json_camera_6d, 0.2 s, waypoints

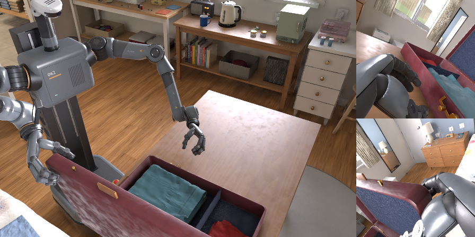R -342 140 881, 85 50 16, -25 65 -71, 67, tips 17 6 124, 28 91 124, 6 88 124, -16 89 121. L 54 139 1393, -49 77 -41, -83 -26 50, 36, tips 17 -21 123, 26 -73 124, 6 -73 124, -15 -73 121. Base. Camera 1054, -2 -79 -62
{"right": {"position": [-0.342, 0.140, 0.881], "rotation": [0.464, -0.563, -0.684, -0.255, 0.654, -0.712], "gripper": 0.067, "thumb": [0.017, 0.006, 0.124], "index": [0.028, 0.091, 0.124], "middle": [0.006, 0.088, 0.124], "ring": [-0.016, 0.089, 0.121]}, "left": {"position": [0.054, 0.139, 1.393], "rotation": [-0.278, -0.580, -0.766, -0.826, -0.263, 0.499], "gripper": 0.036, "thumb": [0.017, -0.021, 0.123], "index": [0.026, -0.073, 0.124], "middle": [0.006, -0.073, 0.124], "ring": [-0.015, -0.073, 0.121]}, "base": [0.000, 0.000, 0.000]}

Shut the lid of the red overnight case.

{"right": {"position": [-0.332, 0.124, 0.893], "rotation": [0.468, -0.567, -0.678, -0.252, 0.649, -0.718], "gripper": 0.065, "thumb": [0.017, 0.005, 0.123], "index": [0.028, 0.086, 0.125], "middle": [0.006, 0.087, 0.124], "ring": [-0.017, 0.088, 0.121]}, "left": {"position": [0.054, 0.138, 1.393], "rotation": [-0.280, -0.575, -0.769, -0.825, -0.265, 0.499], "gripper": 0.035, "thumb": [0.017, -0.021, 0.124], "index": [0.026, -0.073, 0.124], "middle": [0.006, -0.073, 0.124], "ring": [-0.015, -0.073, 0.121]}, "base": [0.000, 0.000, 0.001]}
